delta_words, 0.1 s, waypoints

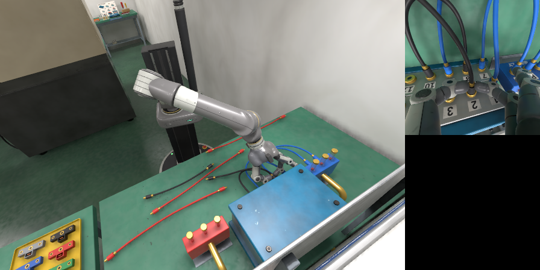R 210 688 421, 39 88 -28, 87 -26 42, 10, tips 0 -19 157, 30 95 176, 0 14 160, -30 94 176. Base. Camera 811, -9 70 71, 99 12 0

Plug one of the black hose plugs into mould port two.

R right 1 down 1 near 1 tipaway 1 ccw 1 open 1t500498500i500499500m500501499r500499500 B500500500
